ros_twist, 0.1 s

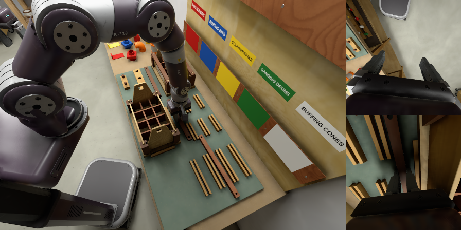R 287 -484 24, 0 0 -100, -52 85 0, 19. L 376 173 301, 0 0 -100, 0 100 0, 94. Base. Camera -134 -513 679, 55 7 -83, 13 -99 0

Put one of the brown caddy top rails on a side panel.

right_twist: {linear: {x: 0.000, y: 0.000, z: 0.000}, angular: {x: 0.00, y: 0.00, z: 0.00}}
right_gripper: {position: 0.009}
left_twist: {linear: {x: 0.000, y: 0.000, z: 0.000}, angular: {x: 0.00, y: 0.00, z: 0.00}}
left_gripper: {position: 0.094}
cmd_vel: {linear: {x: 0.000, y: 0.000}, angular: {z: 0.00}}
